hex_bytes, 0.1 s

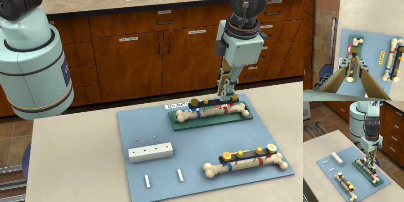R 246 651 688, 0 100 4, 20 4 -98, 12. Base. Camera 775, 1 71 70, 100 -1 0

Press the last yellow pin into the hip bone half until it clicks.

7FE80181C800800800FFF800800800
